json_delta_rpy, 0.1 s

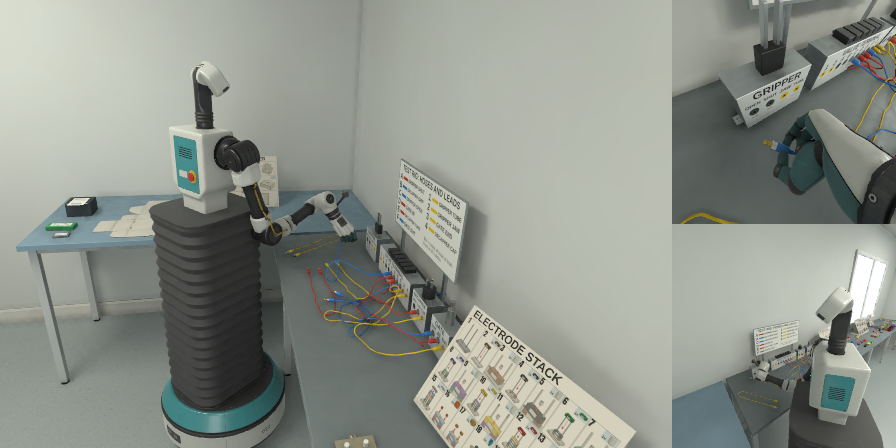R 487 -326 58, 42 15 -89, -11 -97 -22, 1, tips 18 35 105, 19 57 107, 6 46 62, -10 43 56, -22 42 50. Base. Camera -977 -1381 846, 74 57 -37, 62 -78 4

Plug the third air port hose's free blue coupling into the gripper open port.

{"arm": {"position": {"x": 5.1, "y": -3.7, "z": -2.1}, "rotation": {"roll": 1.7, "pitch": -0.3, "yaw": -6.6}}}
